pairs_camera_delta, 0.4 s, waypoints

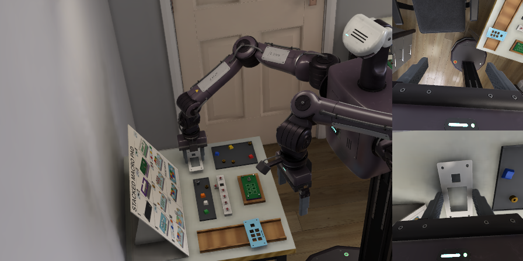R -7 112 2197, 9 76 65, 99 -16 5, 55. L 254 170 1450, 10 76 65, -33 -59 74, 110. Base. Camera 1532, -9 -76 -65

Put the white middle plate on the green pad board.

R: position x=+57 y=-3 z=-64 rotation rx=+0.1 ry=+0.3 rz=+0.4 grip=-8 | L: position x=+1 y=+0 z=+0 rotation rx=+0.0 ry=-0.1 rz=+0.1
